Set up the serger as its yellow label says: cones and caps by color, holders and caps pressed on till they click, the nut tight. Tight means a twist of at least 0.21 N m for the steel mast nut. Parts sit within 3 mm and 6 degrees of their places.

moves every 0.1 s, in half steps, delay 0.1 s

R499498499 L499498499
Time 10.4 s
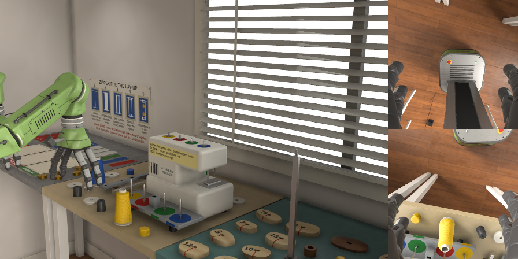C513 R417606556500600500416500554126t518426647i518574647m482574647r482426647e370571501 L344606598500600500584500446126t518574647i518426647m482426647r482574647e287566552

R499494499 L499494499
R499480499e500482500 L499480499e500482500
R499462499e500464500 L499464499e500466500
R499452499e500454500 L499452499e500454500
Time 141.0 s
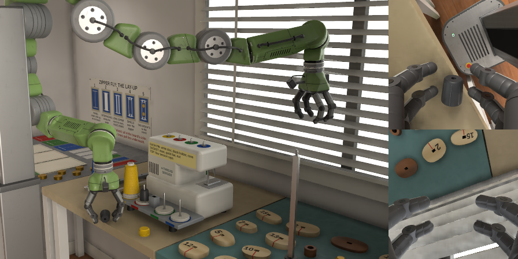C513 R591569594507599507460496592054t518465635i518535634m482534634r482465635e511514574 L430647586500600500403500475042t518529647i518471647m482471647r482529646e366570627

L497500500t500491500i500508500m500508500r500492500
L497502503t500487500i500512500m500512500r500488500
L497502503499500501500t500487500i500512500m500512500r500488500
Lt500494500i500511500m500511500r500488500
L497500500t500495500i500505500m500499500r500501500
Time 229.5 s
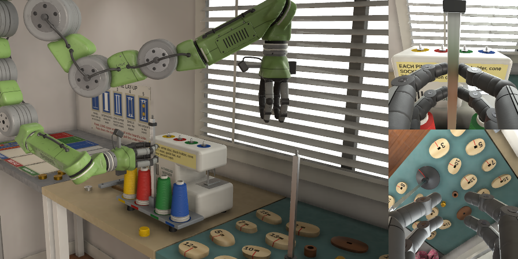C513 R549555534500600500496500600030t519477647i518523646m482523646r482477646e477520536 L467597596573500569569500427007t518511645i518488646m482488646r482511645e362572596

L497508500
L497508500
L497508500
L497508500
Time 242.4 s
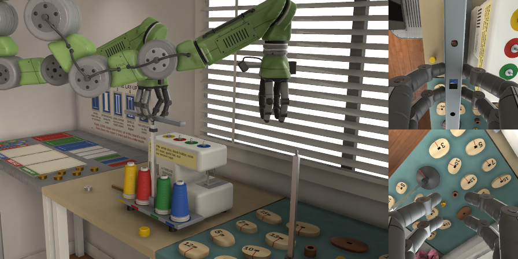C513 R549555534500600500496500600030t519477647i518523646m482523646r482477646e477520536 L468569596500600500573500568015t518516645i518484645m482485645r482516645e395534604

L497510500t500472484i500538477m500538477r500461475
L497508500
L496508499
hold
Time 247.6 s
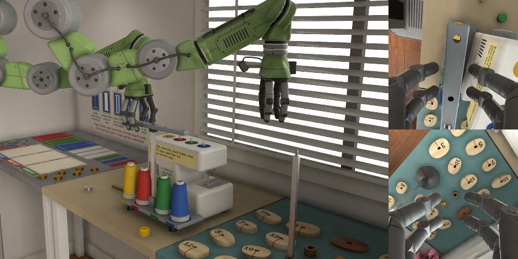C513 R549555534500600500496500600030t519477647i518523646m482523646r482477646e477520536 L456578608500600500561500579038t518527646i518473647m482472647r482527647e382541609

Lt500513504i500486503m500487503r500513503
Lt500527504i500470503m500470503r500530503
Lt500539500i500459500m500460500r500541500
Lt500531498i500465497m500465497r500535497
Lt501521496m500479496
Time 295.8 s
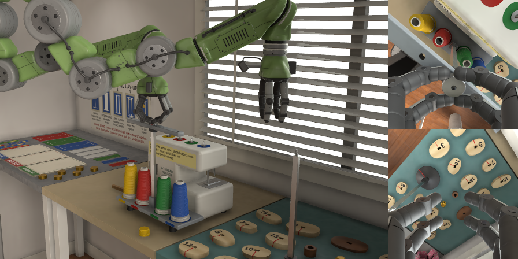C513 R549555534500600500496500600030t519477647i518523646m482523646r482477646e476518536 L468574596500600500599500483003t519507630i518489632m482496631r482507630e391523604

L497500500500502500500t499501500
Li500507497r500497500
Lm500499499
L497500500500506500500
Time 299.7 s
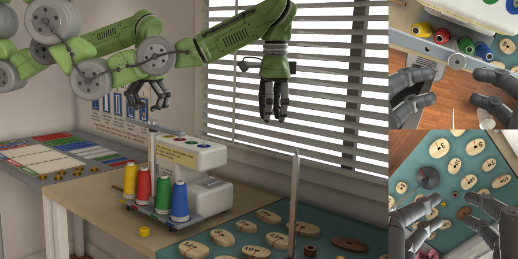C513 R549555534500600500496500600030t519477647i518523646m482523646r482477646e476518536 L464562592501600500588499453043t518530631i518470631m482471631r482530631e389518603

hold
hold
hold
Le503510500
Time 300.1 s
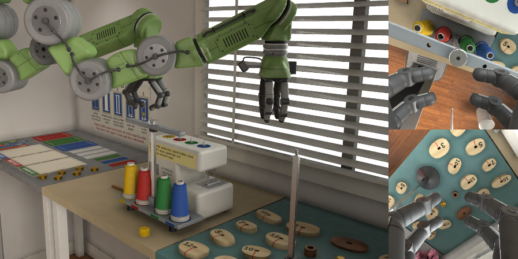C513 R549555534500600500496500600030t519477647i518523646m482523646r482477646e476518536 L464562592500600500588500453043t518530631i518470631m482471631r482530631e389518603

Lt500505505i500495505m500495505r500505505
Lt500518514i500481514m500481514r500519514
Lt500530516i500466516m500465516r500534516
Lt500534510i500462510m500462510r500537510
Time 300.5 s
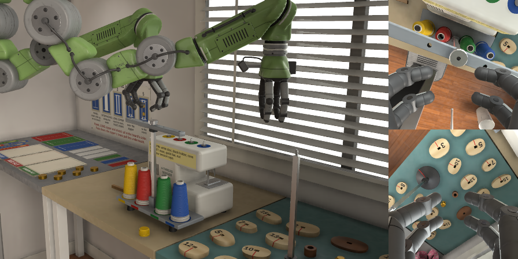C513 R549555534500600500496500600030t519477647i518523646m482523646r482477646e476518536 L464562592500600500588500453066t518541641i518459640m482459641r482541640e389518603

Lt500527503r500526503
Lm500488499
hold
Lr500501500
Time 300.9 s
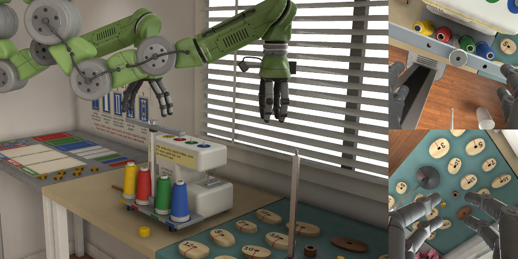C513 R549555534500600500496500600030t519477647i518523646m482523646r482477646e476518536 L464562592500600500588500453126t518574647i518426646m482426647r482574647e389518603

hold
B506500500
B517500499
B529500499
B538500499
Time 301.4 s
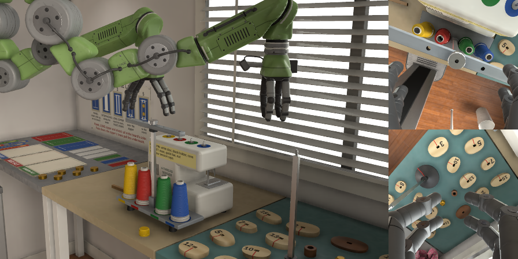C513 R552554536501600500496500600030t519477647i518523646m482523646r482477646e481518540 L467562595500600501588500453126t518574647i518426646m482426647r482574646e394518607

B544501498
B545501498
B542500498
L490496496 B536500499
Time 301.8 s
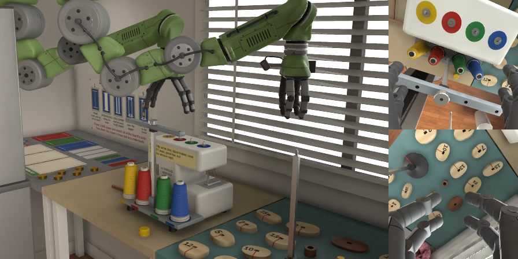C513 R569555552500600499496500600030t519477647i518523646m482523646r482477646e494518553 L484563610499600500588500453126t518574647i518426646m482426647r482574646e408518620

B527500499
B515500499
hold
hold
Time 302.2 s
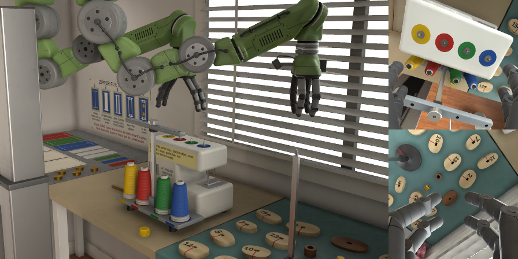C513 R574555555500600500496500600030t519477647i518523646m482523646r482477646e499518558 L488562614500600500588500452126t518574647i518426646m482426647r482574646e413518625

hold
hold
hold
hold
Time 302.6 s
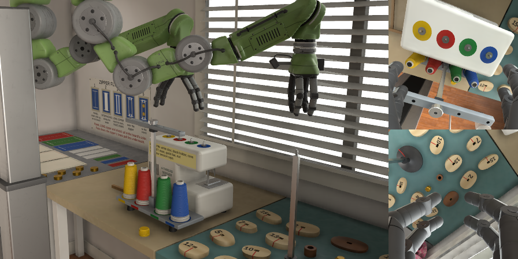C513 R572554554500600500497500600030t519477647i518523646m482523646r482477646e500518558 L487562614500600500588500452126t518574647i518426646m482426647r482574646e413518625

hold
hold
hold
L490502490498500496500t500498500i500503500m500503500r500498500
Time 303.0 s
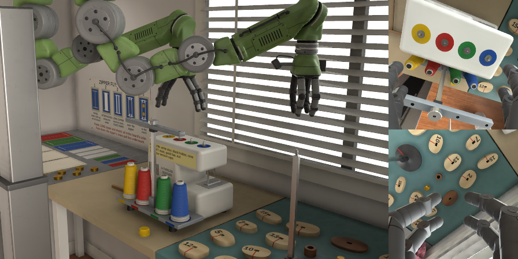C513 R573555555500600500496500600030t519477647i518523646m482523646r482477646e500518558 L488562614500600500588500452126t518574647i518426646m482426647r482574646e413518625

L485506483495500490500t500492500i500509500m500508500r500492500
L474508475492500485500t500488500i500512500m500512500r500488500
L458508469489498479500t500489500i500512500m500512500r500489500
L434504457487498476500t500492500i500512500m500511500r500489500
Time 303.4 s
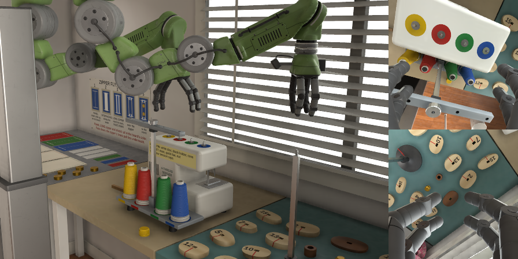C513 R573555555500600500496500600030t519477647i518523646m482523646r482477646e500518558 L483564609511599495588488453108t518562647i518438647m482438647r482563647e405530625

L413496449485498478500t500495500i500512500m500511500r500489500
R494496500 L404494448487496482500t500495500i500512500m500512500r500489500
L401500448488494486500t500494500i500512500m500511500r500489500
L405516449488494492500t500493499i500512500m500512500r500489500
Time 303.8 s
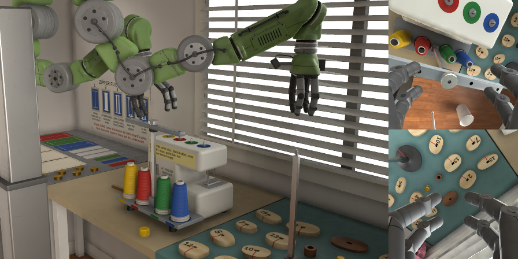C513 R573554555500600500496500600030t519477647i518523646m482523646r482477646e500518558 L464564597526596486586470458087t518555647i518452647m482451647r482550647e385545627

L412532450490494496500t500492499i500512500m500512500r500489500
L426556453492492500500t500492500i500512500m500512500r500488500
L441576458493490504500t500491500i500511500m500512500r500488500
L456588462495488506500t500491500i500505500m500505500r500489500
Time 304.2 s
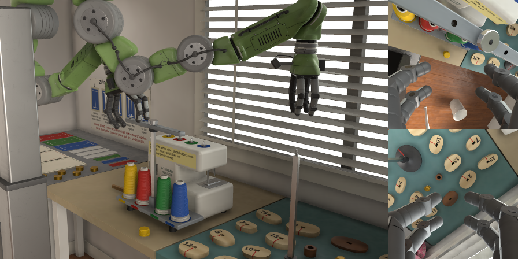C513 R573555555500600500496500600030t519477647i518523646m482523646r482477646e500518558 L448575587528594482588467465063t518545647i518466647m482465647r482537647e372556630

L471596464495488506500t500491500i500505500m500505500r500495500
L483602468496488507500t500489500m500503500r500496500
L495602470499488507500t500498500i500505499m500505499r500496499
L505602472499488507500t500493499i500513497m500514497r500486497
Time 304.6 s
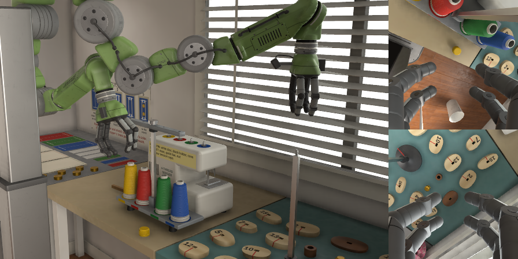C513 R573555555500600500496500600030t519477647i518523646m482523646r482477646e500518558 L445597580525595483592471474047t518534647i518471647m482470647r482530647e369566632

L515602473497488509500t500496500i500499500m500501500r500499500
L522600471500488511500t500494499i500504499m500505499r500495499
L530596468503488511500t500498500i500494501m500494501r500506501
L538590462506486514500i500496501
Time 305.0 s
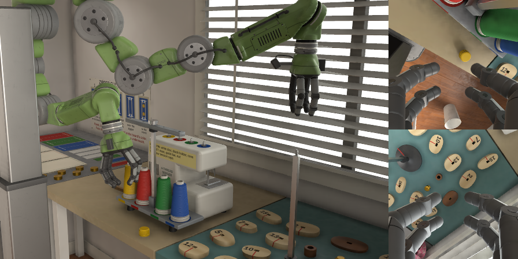C513 R573555555500600500496500600030t519477647i518523646m482523646r482477646e500518558 L449619574519597486596479483039t518529646i518475646m482475646r482525646e376571627

L545582458508484515500m500495501
L548566457509486517500
L544548462512488517500
L534530469512488514500
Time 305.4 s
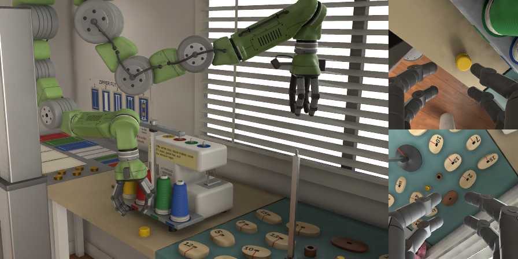C513 R573555555500600500496500600030t519477647i518523646m482523646r482477646e500518558 L459635565506600495599493493043t518530646i518471647m482471647r482529646e392569614

L525516477507492510500
L514506485504496507500
L507502493504496504500
L501500499501498501500
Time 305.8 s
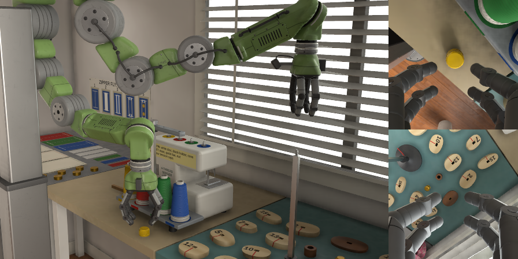C513 R573555555500600500496500600030t519477647i518523646m482523646r482477646e500518558 L463638562500600501600500497043t518530646i518471647m482471647r482529646e401566608

hold
L497498500
hold
L499500499
L500510500
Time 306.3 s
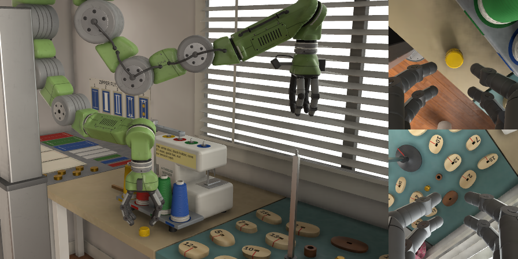C513 R573555555500600500496500600030t519477647i518523646m482523646r482477646e500518558 L463638561500600500600500497043t518530646i518471647m482471647r482529646e401565607

L499522501
L499532501
L497534500
L497526500
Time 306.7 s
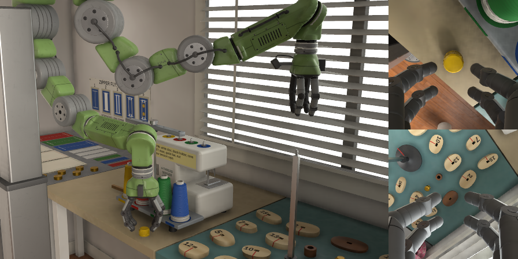C513 R573555555500600500496500600030t519477647i518523646m482523646r482477646e500518558 L463644561500600500600500497043t518530646i518471647m482471647r482529646e402566607

L499514499
L497506500
hold
hold
